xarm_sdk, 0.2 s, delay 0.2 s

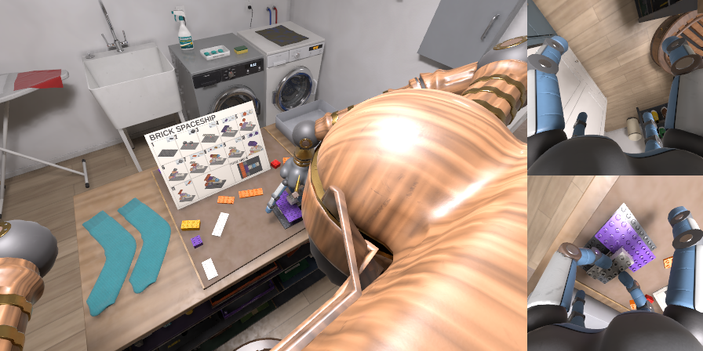R 341 -549 950, 0 0 -100, 94 -33 0, 24, tips 0 -21 163, 118 0 176, 0 23 164, -117 0 176. L 555 476 1066, 0 0 -100, 0 -100 0, 195, tips 0 110 179, 110 0 179, 0 -110 179, -110 0 179. Base. Head -50 48. Camera 87 -63 1668, 43 -51 -75, -76 -65 0
right.set_servo_cartesian([341.2, -549.3, 949.6, -179.8, -0.2, 70.7])
right.set_gripper_position(106)
right.move_thumb(0.0, -21.2, 163.5)
right.move_index(117.9, -0.2, 176.2)
right.move_middle(0.0, 22.7, 163.8)
right.move_ring(-117.4, 0.2, 176.1)
left.set_servo_cartesian([554.5, 475.9, 1066.4, -179.9, 0.1, 0.0])
left.set_gripper_position(850)
left.move_thumb(0.0, 109.7, 178.8)
left.move_index(109.8, 0.0, 178.8)
left.move_middle(0.0, -109.8, 178.8)
left.move_ring(-109.8, 0.0, 178.8)
base.move(0.0, 0.0, 0.0)
head.move(-49.6, 48.4)

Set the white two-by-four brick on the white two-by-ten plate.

right.set_servo_cartesian([332.1, -581.5, 931.6, -180.2, 0.0, 69.6])
right.set_gripper_position(40)
right.move_thumb(0.0, -6.2, 152.4)
right.move_index(115.2, -0.2, 177.4)
right.move_middle(0.0, 0.1, 147.2)
right.move_ring(-116.4, 0.2, 176.6)
left.set_servo_cartesian([553.8, 475.2, 1067.4, -180.0, 0.0, 0.0])
base.move(0.1, -0.1, 0.0)
